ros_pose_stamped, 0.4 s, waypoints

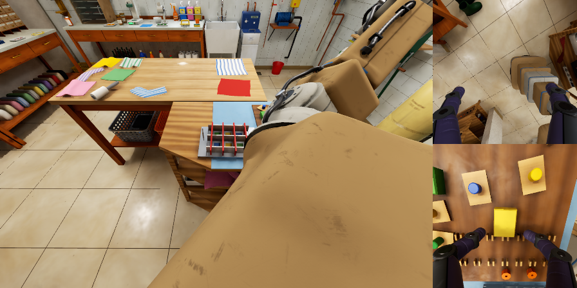R -71 -727 83, 0 0 -100, -48 88 0, 61, tips 0 -39 146, 0 38 147. L 330 335 340, 0 0 -100, 0 -100 0, 126, tips 0 75 146, 0 -74 147. Base. Head -60 50. Camera 52 -68 566, 32 -55 -77, -87 -50 0
right_pose: {position: {x: -0.0715, y: -0.7269, z: 0.0829}, orientation: {x: 0.245, y: -0.969, z: -0.002, w: 0.001}}
right_gripper: {position: 0.0606}
right_thumb: {thumb_x: 0.0000, thumb_y: -0.0391, thumb_z: 0.1463}
right_index: {index_x: 0.0000, index_y: 0.0381, index_z: 0.1469}
left_pose: {position: {x: 0.3303, y: 0.3355, z: 0.3398}, orientation: {x: 1.000, y: 0.000, z: -0.001, w: 0.000}}
left_gripper: {position: 0.1261}
left_thumb: {thumb_x: 0.0000, thumb_y: 0.0746, thumb_z: 0.1460}
left_index: {index_x: 0.0000, index_y: -0.0741, index_z: 0.1465}
base: {forward: 0.0000, left: 0.0000, turn_left: 0.000}
head: {pan: -1.045, tilt: 0.874}

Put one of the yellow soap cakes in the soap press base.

right_pose: {position: {x: -0.0711, y: -0.7272, z: 0.0393}, orientation: {x: 0.245, y: -0.969, z: -0.002, w: 0.002}}
right_gripper: {position: 0.0608}
right_thumb: {thumb_x: 0.0000, thumb_y: -0.0389, thumb_z: 0.1463}
right_index: {index_x: 0.0000, index_y: 0.0382, index_z: 0.1468}
left_pose: {position: {x: 0.3302, y: 0.3354, z: 0.3398}, orientation: {x: 1.000, y: 0.000, z: -0.001, w: 0.000}}
